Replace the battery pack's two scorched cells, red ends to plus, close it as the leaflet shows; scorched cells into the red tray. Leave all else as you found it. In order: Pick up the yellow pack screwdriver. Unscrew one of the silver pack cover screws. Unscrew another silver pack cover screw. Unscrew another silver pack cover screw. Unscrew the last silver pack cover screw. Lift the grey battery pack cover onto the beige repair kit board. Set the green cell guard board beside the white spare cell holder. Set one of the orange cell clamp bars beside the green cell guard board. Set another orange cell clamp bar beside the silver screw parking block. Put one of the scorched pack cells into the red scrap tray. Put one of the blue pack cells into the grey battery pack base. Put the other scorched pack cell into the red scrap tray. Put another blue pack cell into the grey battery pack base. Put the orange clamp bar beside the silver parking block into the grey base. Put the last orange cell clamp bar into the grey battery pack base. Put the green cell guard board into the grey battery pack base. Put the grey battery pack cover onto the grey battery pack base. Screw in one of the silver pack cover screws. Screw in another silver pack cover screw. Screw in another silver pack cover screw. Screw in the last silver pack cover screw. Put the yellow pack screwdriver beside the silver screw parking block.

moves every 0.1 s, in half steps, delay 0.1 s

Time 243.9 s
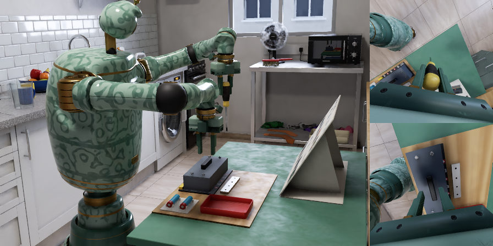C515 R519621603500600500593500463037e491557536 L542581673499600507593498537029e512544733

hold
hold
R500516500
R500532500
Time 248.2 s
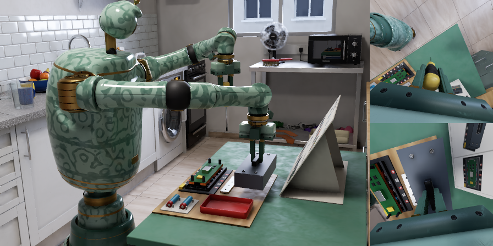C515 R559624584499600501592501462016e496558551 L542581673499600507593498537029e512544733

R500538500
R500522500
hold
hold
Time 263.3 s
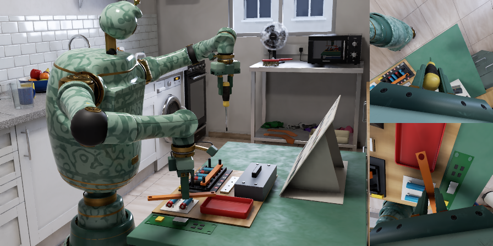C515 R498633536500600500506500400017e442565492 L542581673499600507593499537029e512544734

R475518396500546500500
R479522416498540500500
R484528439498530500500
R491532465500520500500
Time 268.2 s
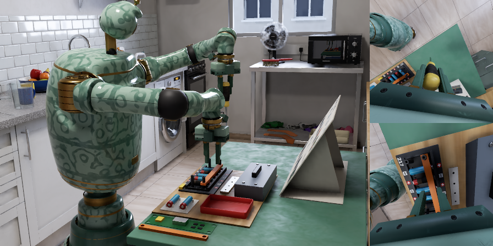C515 R524629602500600499593500464028e492562538 L542581673499600507593498537029e512544733

R500516498502500498500
R502532498
R500532498
R500526498
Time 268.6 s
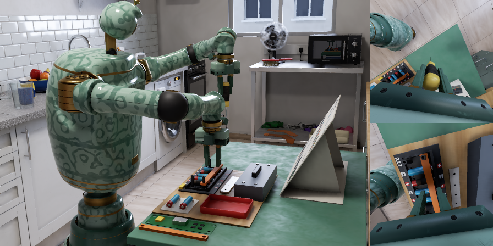C515 R524633602500600500593500464028e492564538 L542581674499600507593498537029e512544734

R498524500
R500522500
R500514500
hold
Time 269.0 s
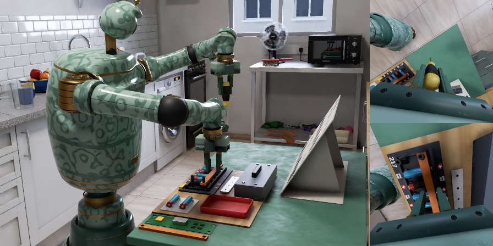C515 R524638602501600500593500464028e492567539 L542581674499600507593498537029e512544734

hold
R498498500500502500472
hold
hold
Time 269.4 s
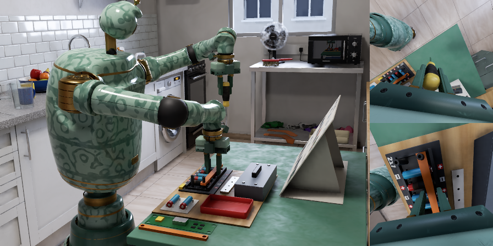C515 R524639602501600500593500463020e492568539 L542581674499600507593498537029e512544734

hold
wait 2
R500488500
R498474500
R498460500
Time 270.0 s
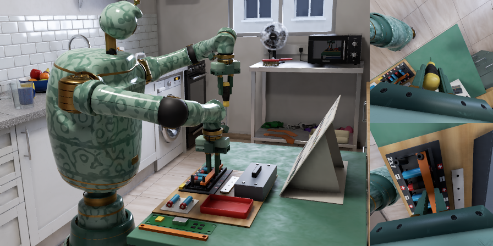C515 R524638602501600500593500463017e492567539 L542581674499600507593498537029e512544734

R503450497
R526448483
R550454468500502500500
R560476460
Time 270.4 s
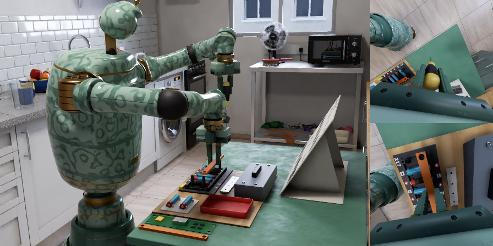C515 R526628600501600500593499463017e492561537 L542581674499600507593498537029e512544734

R557502461500502500500
R543524472500502498500
R524538485500502498500
R508546493
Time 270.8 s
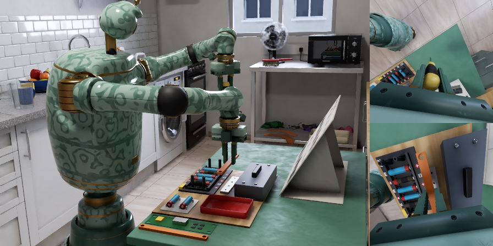C515 R538628592500600501592500462017e492560538 L542581674499600507593498537029e512544734

R500546498500502498500e499536504
R500546500e497536503
R500540502e499528506
R498524502
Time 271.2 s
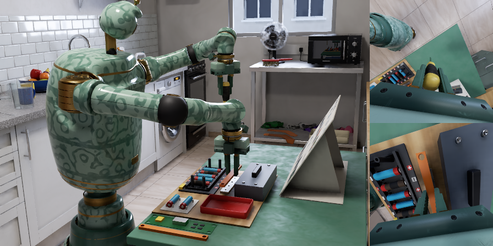C515 R540638591501600501592500460017e492567539 L542581674499600507593498537029e512544734

hold
hold
hold
R500500500
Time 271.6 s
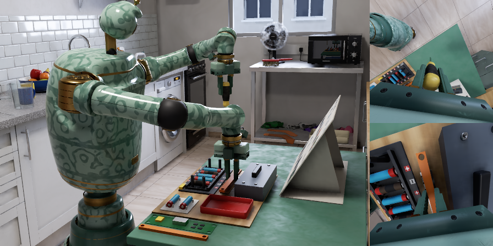C515 R539641592501600501592499461017e491569539 L542581674499600507593498537029e512544734

R500504500500502502500
R500506500
R498506500498500500500
R498506500
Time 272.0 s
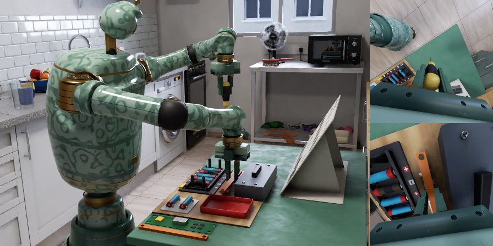C515 R540642592500600500592500460017e492570540 L542581674499600507593498537029e512544734

R498504502
hold
hold
R500500500500500500511
hold
